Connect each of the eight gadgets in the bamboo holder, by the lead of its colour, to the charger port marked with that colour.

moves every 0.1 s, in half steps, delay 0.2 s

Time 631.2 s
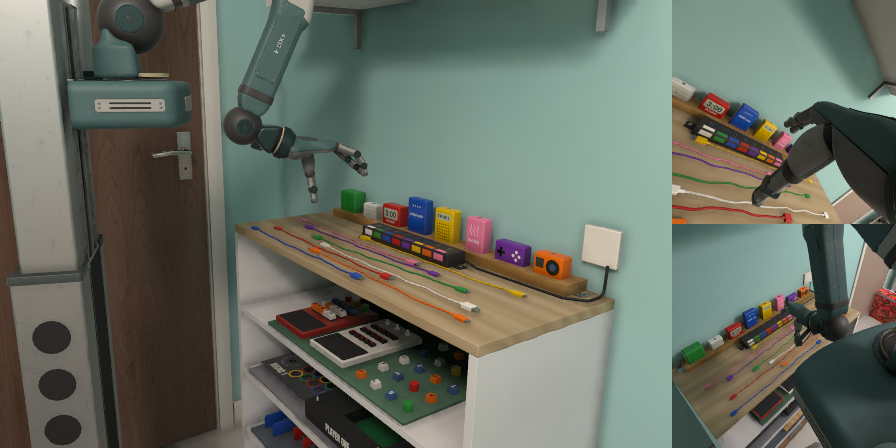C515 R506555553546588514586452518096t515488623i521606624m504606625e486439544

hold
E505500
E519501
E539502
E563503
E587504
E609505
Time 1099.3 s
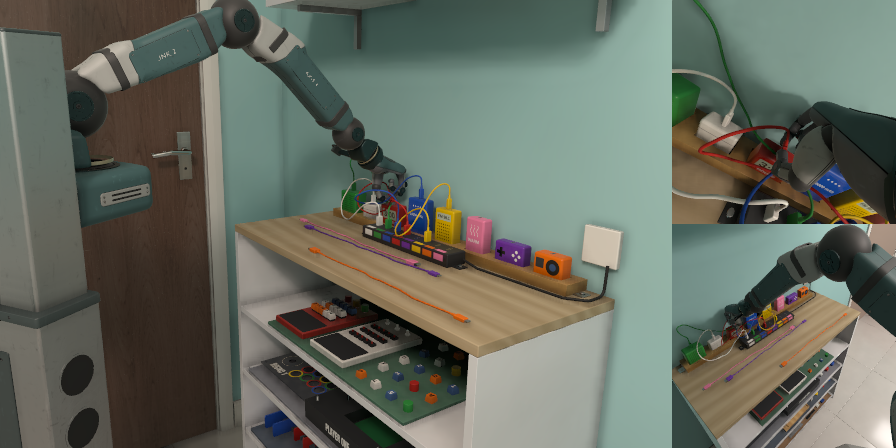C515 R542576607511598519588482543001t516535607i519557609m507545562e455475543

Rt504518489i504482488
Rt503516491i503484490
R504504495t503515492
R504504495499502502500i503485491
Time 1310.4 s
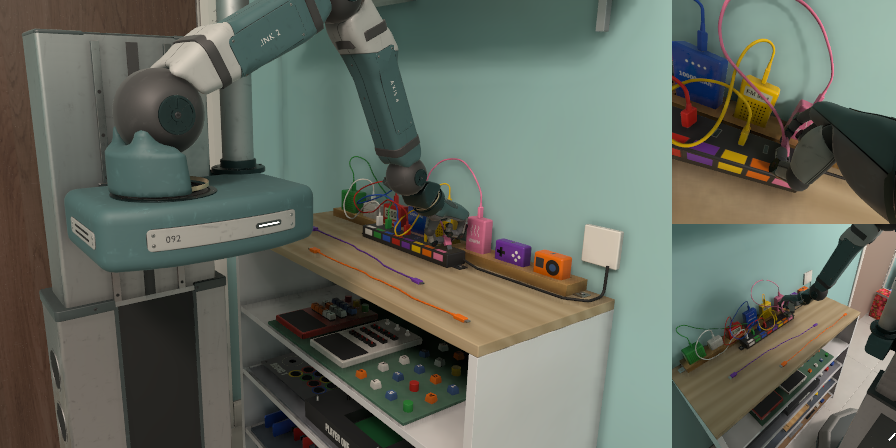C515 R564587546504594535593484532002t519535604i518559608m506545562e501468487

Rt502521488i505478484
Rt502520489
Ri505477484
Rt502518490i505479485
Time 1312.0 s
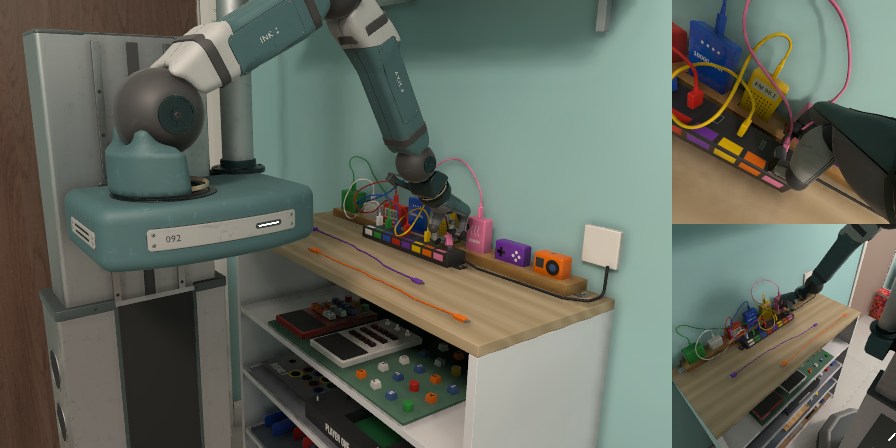C515 R565587544500599516588493548002t521535605i518560609m506545562e501467486

hold
hold
R499504494
hold
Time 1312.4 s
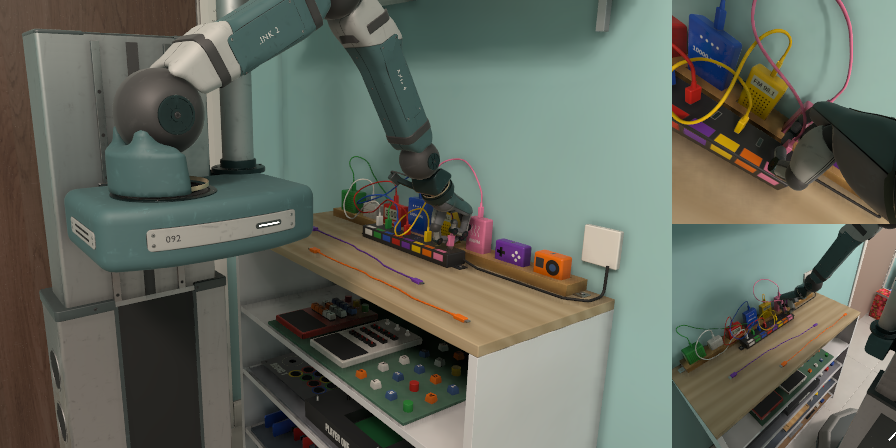C515 R566587543498599514588495548000t521537604i518559608m506545562e501467486

hold
Ri502488493
R495502497t497502499i501491495m500500503
R497502498t496496501i500498498m500499504
R498502499t496492503i500503500m500498509
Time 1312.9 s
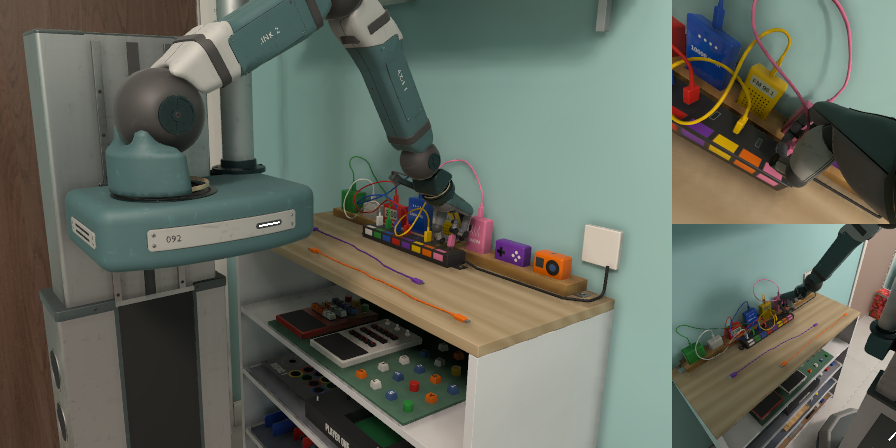C515 R566587543498599515588494547000t522541604i518558608m506545562e501467486

R497502501t496492503i500504500m500499511
R499502502t496492503m500500511
Rt496494502m500502508
Rt496497500m500501506
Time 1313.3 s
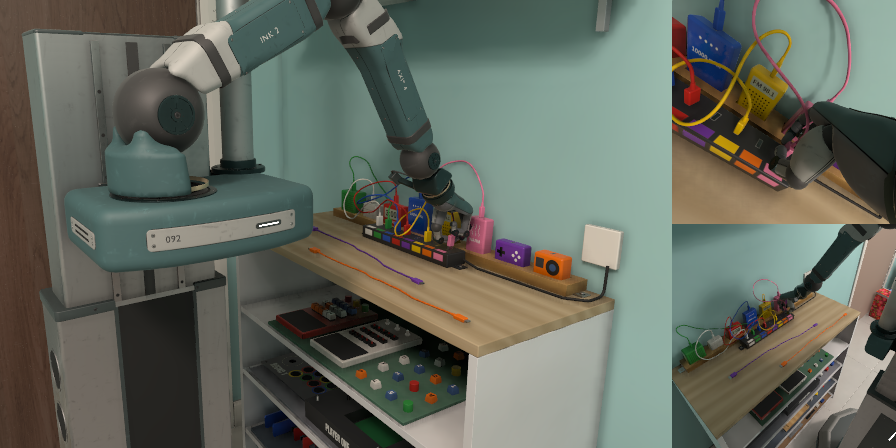C515 R565587544498599514588495548002t520534606i518561608m506542570e501467486

Rm500502504
R500502500500500500500m500501502
R500500500t499501500m500500499
Rt502502500
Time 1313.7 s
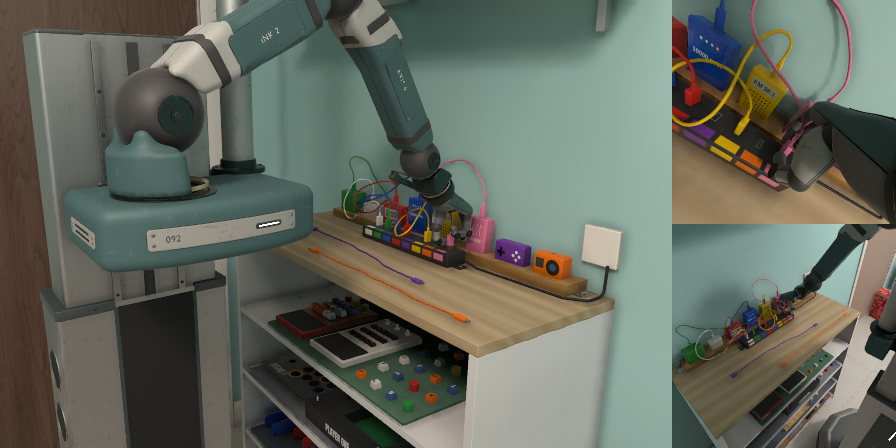C515 R566587544498599514588495548008t516530607i518562608m506544577e501467486

Rt502503500m500500498
Rt502503499m500500498
hold
Rt501502499
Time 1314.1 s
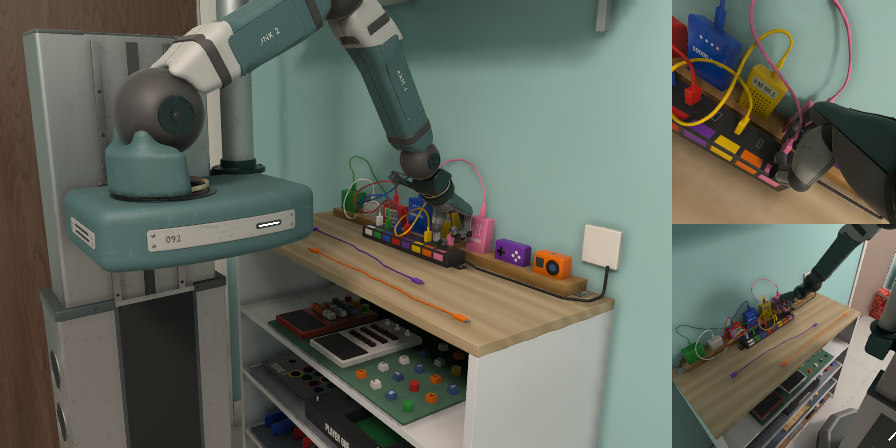C515 R566587544498599514588495548007t517531607i518562608m506544576e501467486

Rt501502499i500499499
hold
hold
hold
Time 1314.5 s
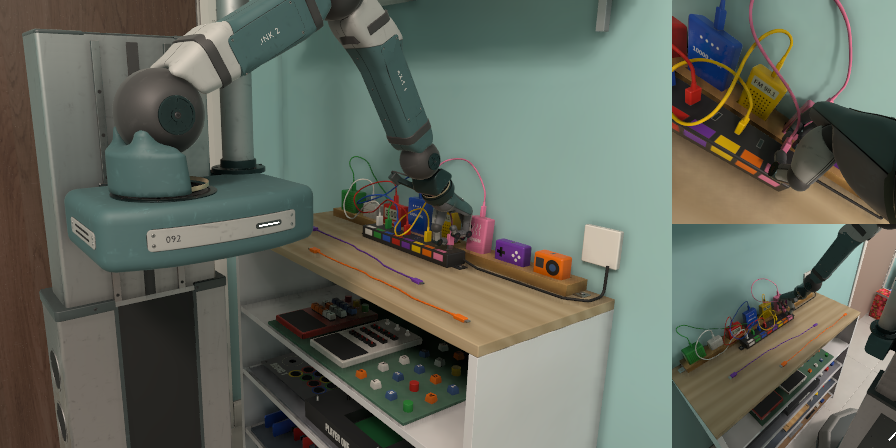C515 R565587544498599514588495548006t518532607i518562608m506544575e501467486

Rt500502499i499499500
hold
R499500497i500498500
hold
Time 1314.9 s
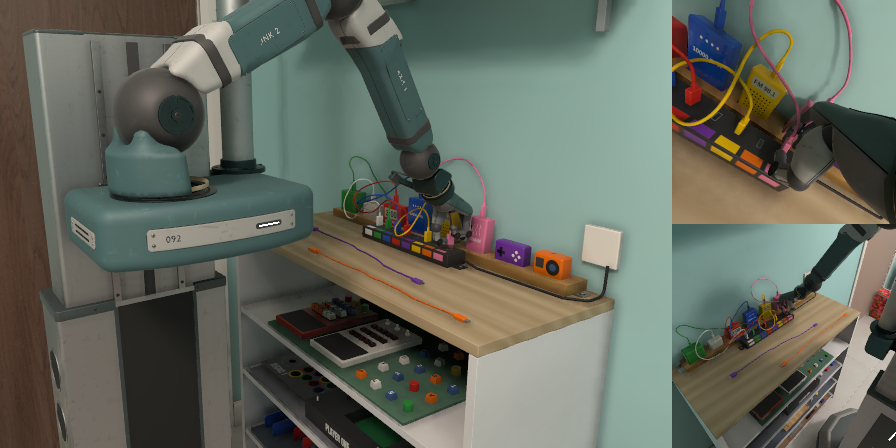C515 R566587544498599514588495548006t518532606i518562608m506544575e501467486

R499500497
R499500497
hold
hold
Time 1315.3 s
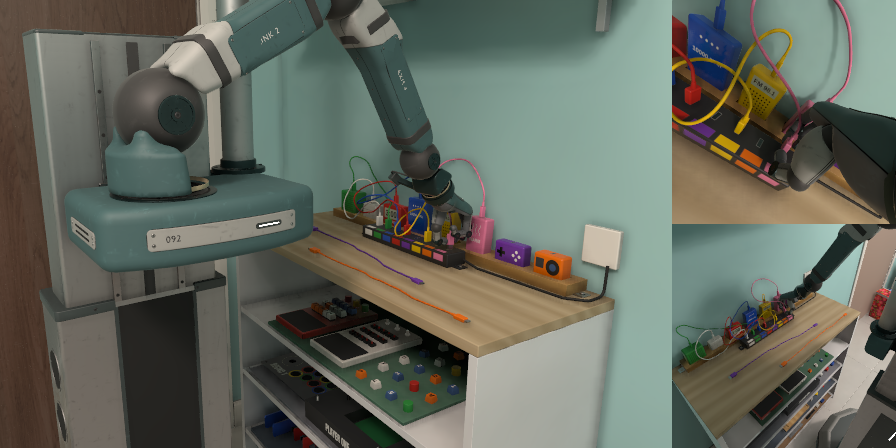C515 R565587543498599514588495548005t518533606i518561608m506544575e501467486

hold
Ri500498499
Rt500504498i501495498m500500498
Rt500507497i501493497m500500497
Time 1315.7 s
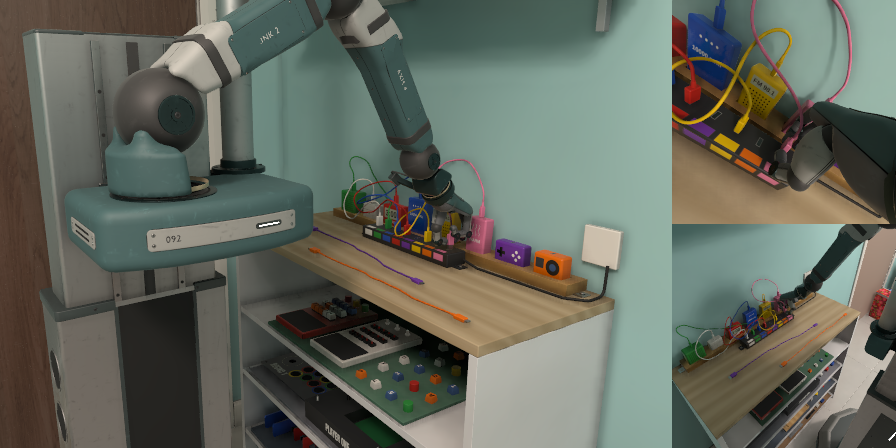C515 R565587543498599514588495548005t518533606i518561608m506544575e501467486

Rm500500497
Rm500500497
Ri501494497m500500497
Rm500500497
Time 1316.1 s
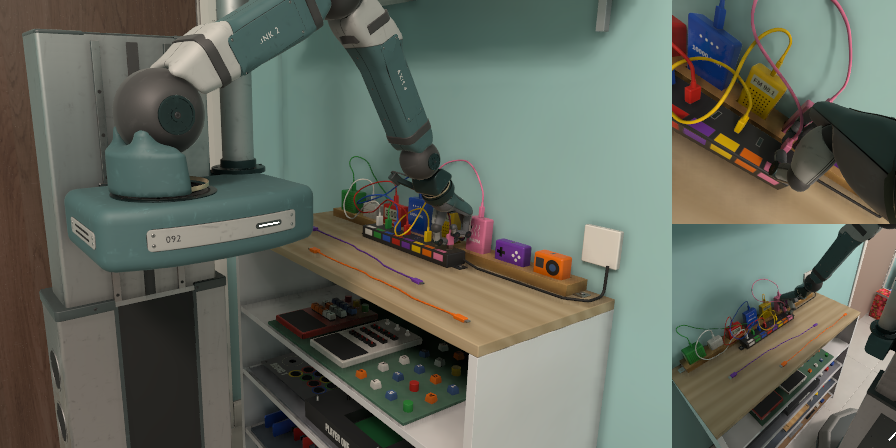C515 R565587543498599514588495548004t518533606i518560607m506544571e501467486

Rm500500497
hold
Rm500500497
hold
Rt501508496m500500497
hold
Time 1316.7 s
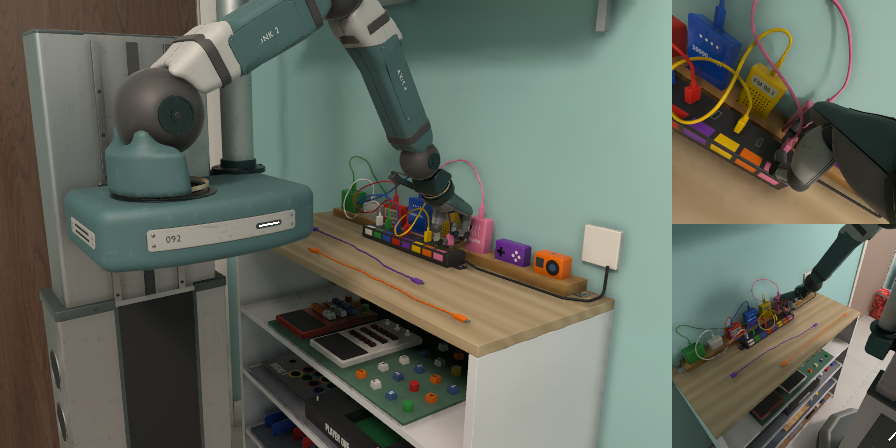C515 R565587543498599514588495548004t518533606i518560607m506544566e501467486

Rm500501498
hold
R499502497
R499504497
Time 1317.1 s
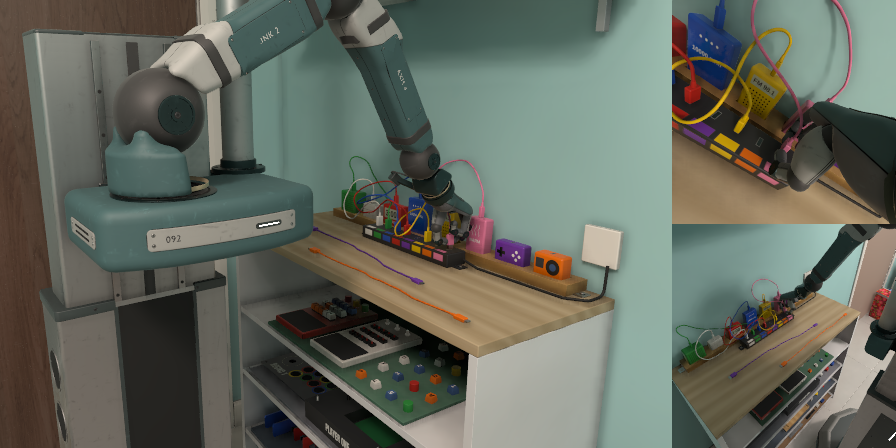C515 R565587543498599514588495548004t518533606i518560607m506545564e501467486

R499504497
R499504497
hold
R501504498
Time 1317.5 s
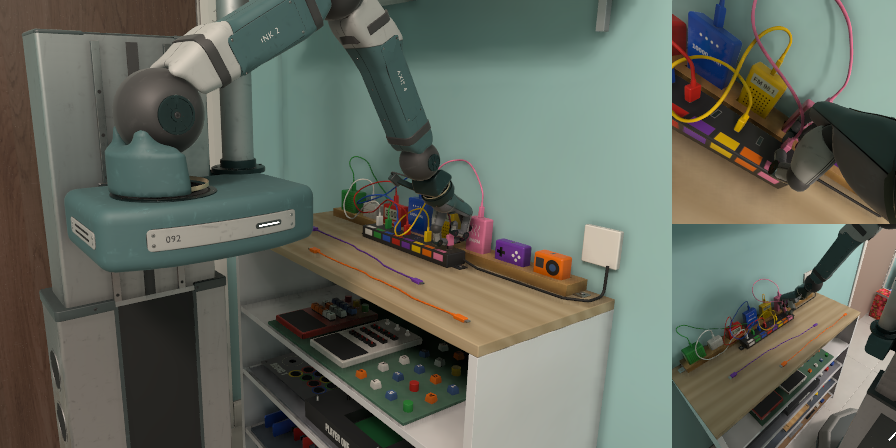C515 R565588543498599514588495548005t519533606i518560607m506545564e501467486

R501506498
hold
hold
R500502500
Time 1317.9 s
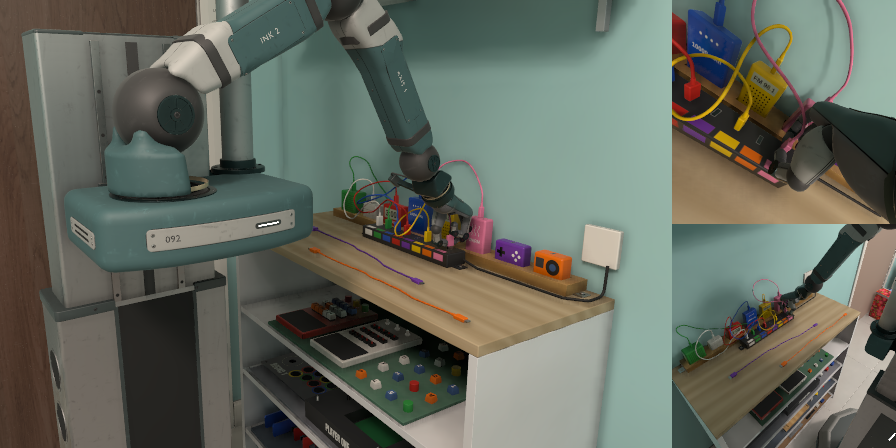C515 R565588542498599514588495548005t519533606i518560607m506545564e502467486

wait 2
Rt500507497i501494498m500500499
Rt500505498i501495499
Rt499505498i500496499
Rt499504498i500497499
R500502500498496499500m500500501
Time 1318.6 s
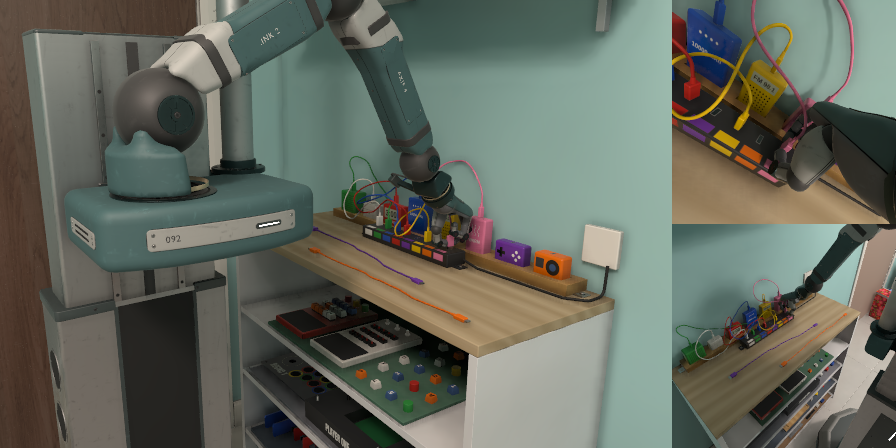C515 R565588542498599514588495547005t519533606i518560608m507545563e501467486

R501502498497494498500
R501502498495494497500t500503499m500500502
R502502497494494498500i500498500m500499502
R502502497494494498500
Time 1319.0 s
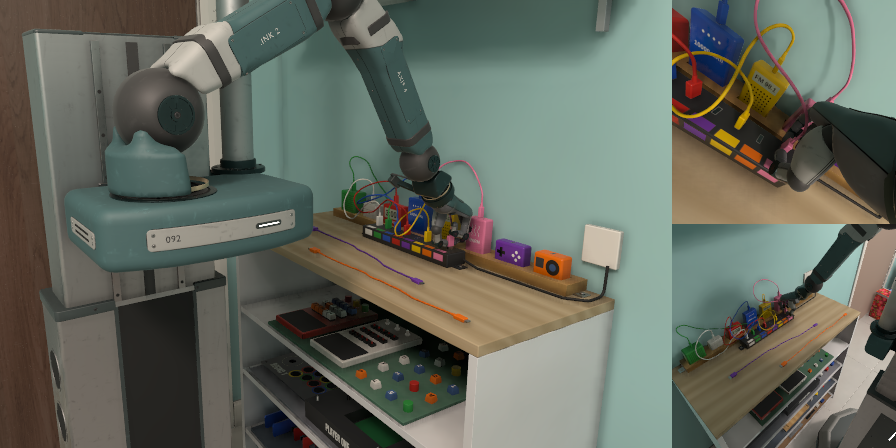C515 R565588542499599512587495550005t518533606i518560608m506545563e501467486

R501502498497494498500
R501502498497496498500m500500501
R501502498497496498500i501497498
R501502498497494498500m500500501
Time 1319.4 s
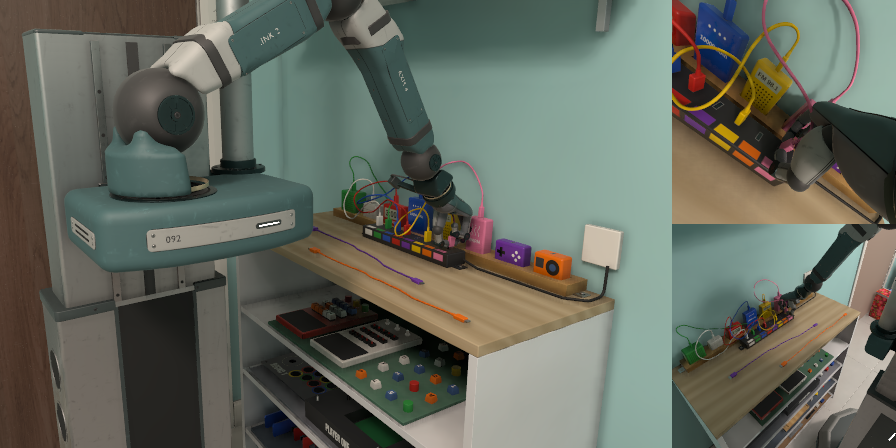C515 R566588542500600509584495554004t518533606i518561608m507544565e502467486

R501500498497494498500m500500501
R501500498i500497499
hold
R501500498500500500500
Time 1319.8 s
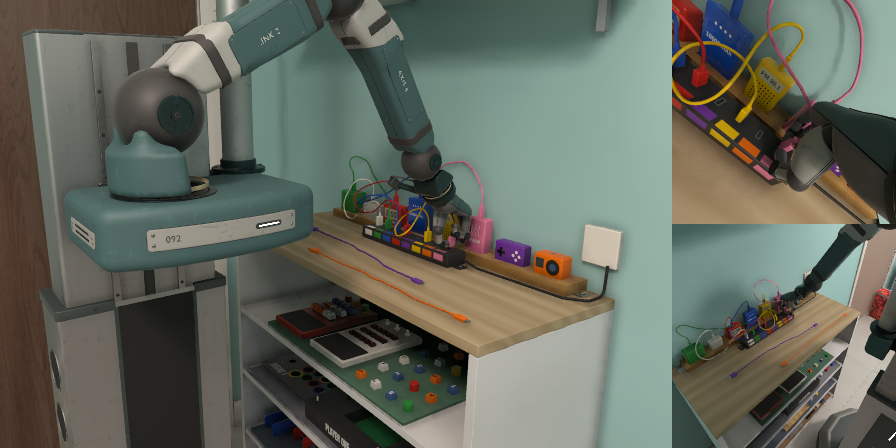C515 R566588541501600507582495557004t519533606i518561608m506544566e502467486

hold
hold
R500500500502502501500
R499500502
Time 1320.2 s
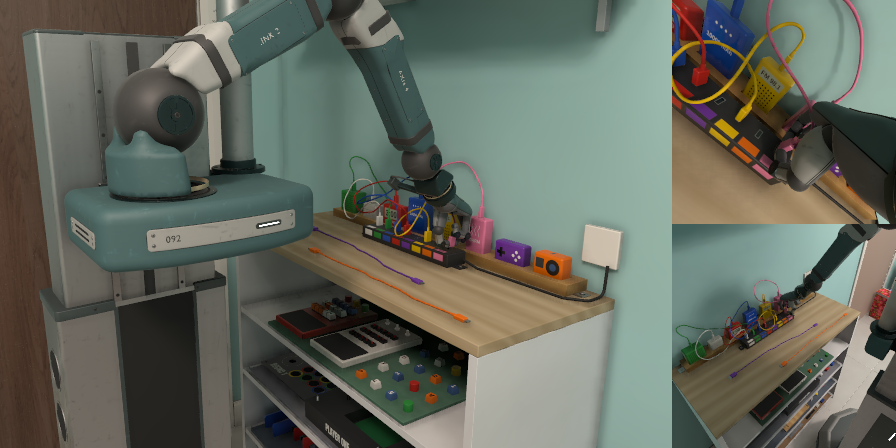C515 R566588541501600506582495557004t519533606i518561608m506544566e502467486

R499502502503504502500
R499502502
R499500502503504502500
hold
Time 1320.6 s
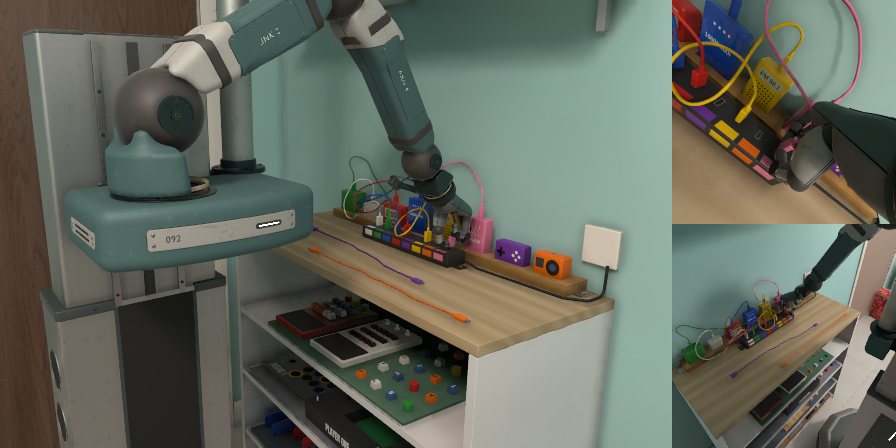C515 R566588542500600508584495555004t518533606i518561608m506544566e502467486

R497502501502502501500
hold
hold
R500500500
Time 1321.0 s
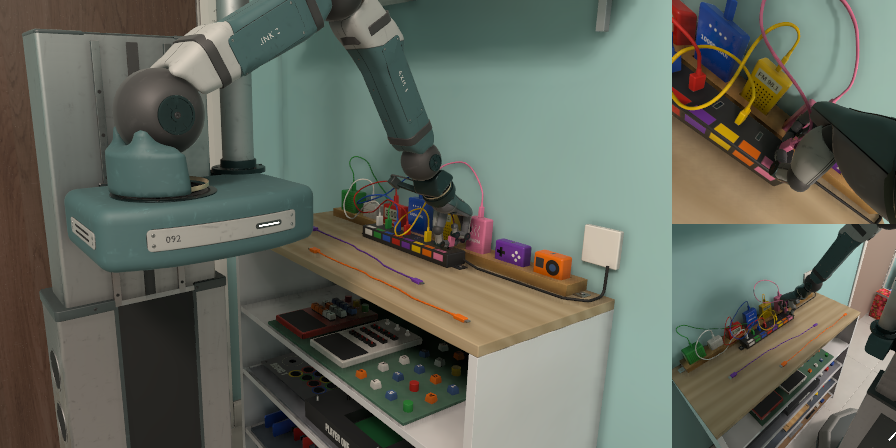C515 R566588542500600510585495553004t518533606i518560608m506544566e501467486

hold
hold
Rt501509496i502491496m500500501
Rt502518490i504483490
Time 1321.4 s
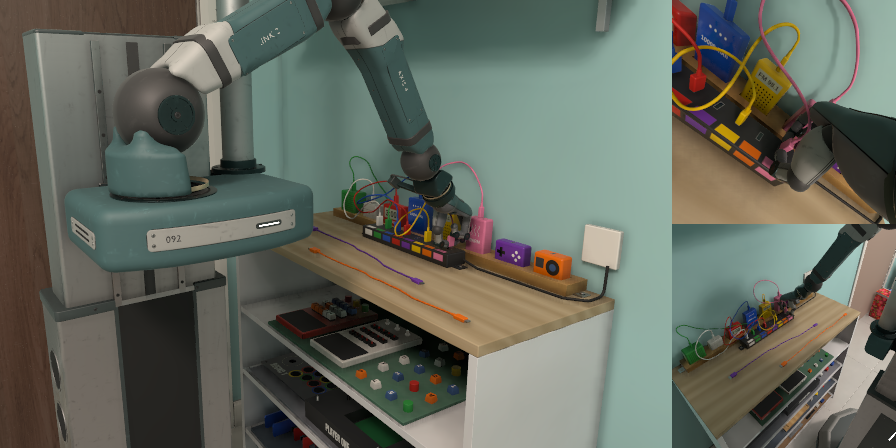C515 R566588542500600510585495553004t518533606i518560608m506544566e501467486

R500502500t503526483i505476483m500500499
Rt504527482i506476482m500500498
Rm500500497
R500504500
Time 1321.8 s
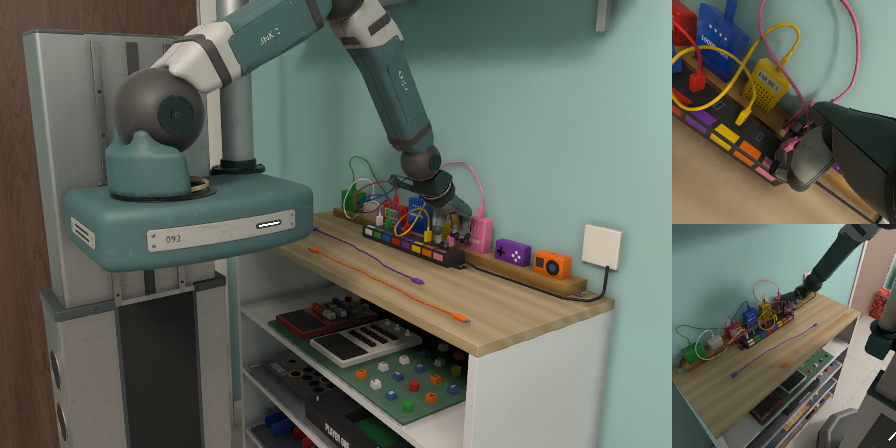C515 R566588542500600510585495553004t518533606i518560608m506544566e501467486

R500506500m500501498
R500508500
hold
R500510500
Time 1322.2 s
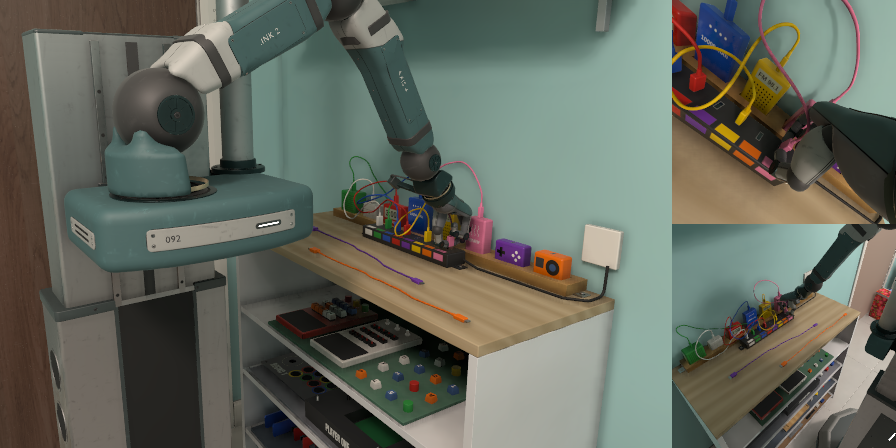C515 R566588542500600510585495553004t519534606i518560608m506545564e502467486

R500512500
hold
R499514502
R500514500
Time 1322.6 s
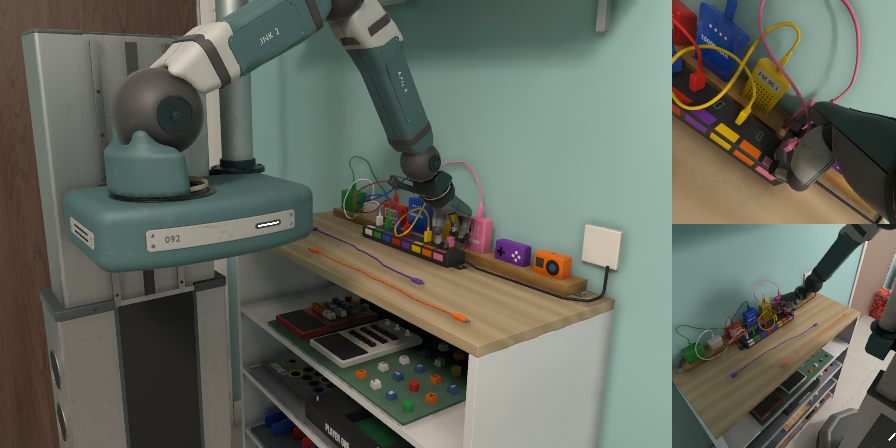C515 R566588542500600510585495553004t519534606i518560607m506545563e502468486

hold
hold
hold
hold
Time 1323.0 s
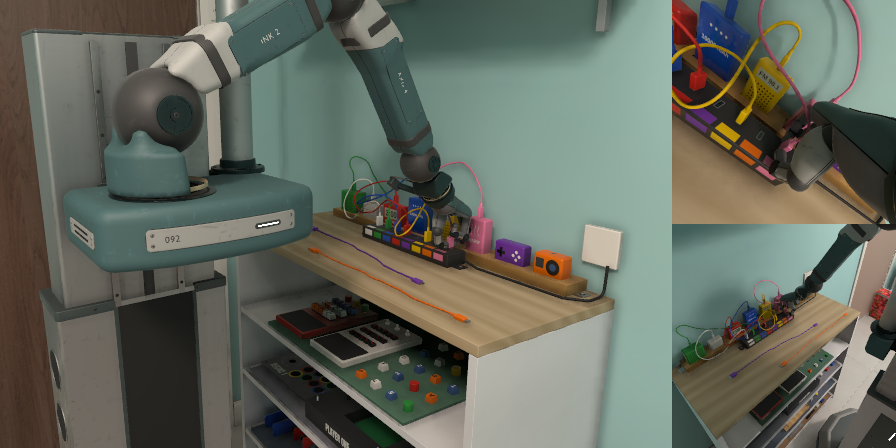C515 R566589542500600510585495553004t519534606i518560607m506545563e502468486

hold
R500514500
R501516503
R501518503
hold
R501514503
R501514503
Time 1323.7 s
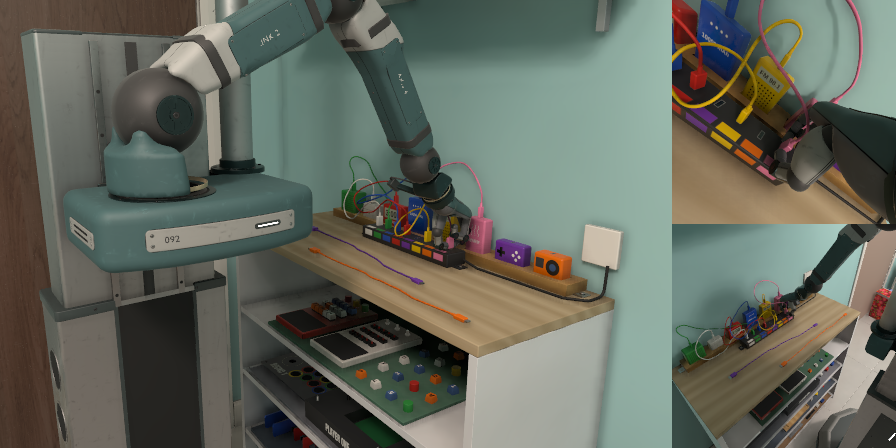C515 R566590542500600510585495553004t518533606i518560607m506545563e502468486

R501516503
R501518503
hold
R501520503
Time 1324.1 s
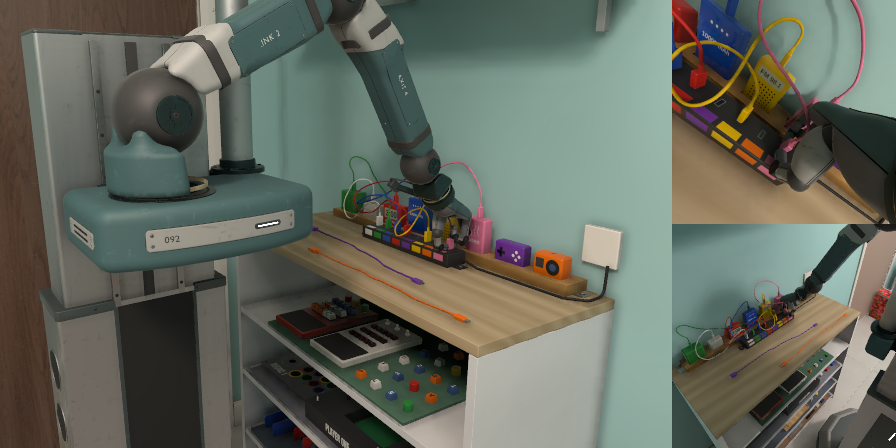C515 R566590542500600510585495553004t518533606i518560607m506545563e502469486

hold
hold
hold
hold
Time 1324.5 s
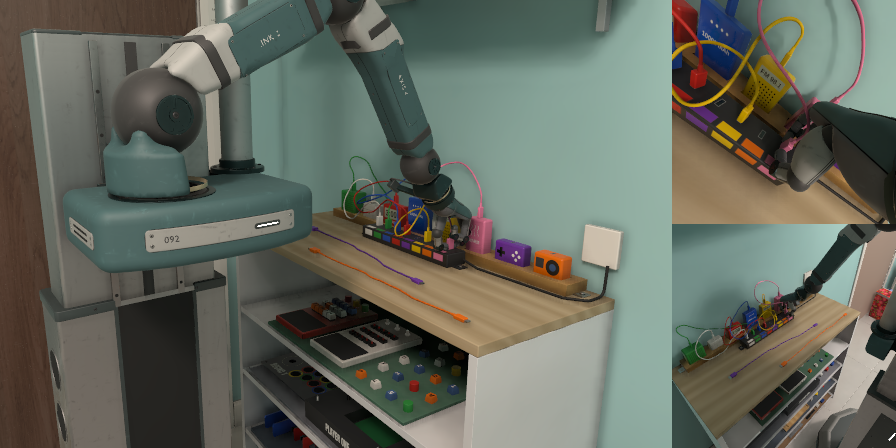C515 R566590542500600510585495553004t518533606i518560607m506545563e502469486

hold
R501514503
R501510503
R500504500
R500500500
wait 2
